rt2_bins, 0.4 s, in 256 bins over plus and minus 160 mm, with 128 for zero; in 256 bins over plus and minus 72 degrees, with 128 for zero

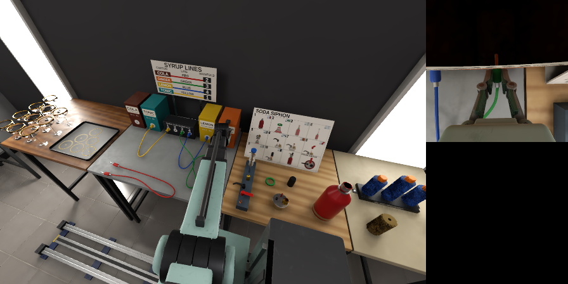R 135 -689 59, -1 -49 -87, -100 0 0, 16. Base. Head -73 45. Camera -21 93 857, 21 -68 -71, -96 -29 0

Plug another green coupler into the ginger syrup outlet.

0 128 122 128 128 128 128 255 128 128 128 128 128
